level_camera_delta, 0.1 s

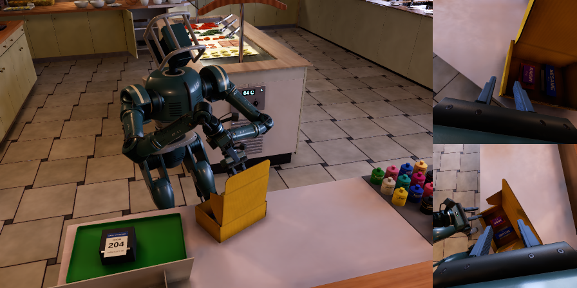R 46 683 1099, 48 87 12, 36 -7 -93, 53. L 101 922 1272, 41 74 -52, -79 0 -62, 38. Base. Camera 1790, -1 50 87, 100 2 0

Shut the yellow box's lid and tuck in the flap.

R535494475497483493500 L500500500 B500500500
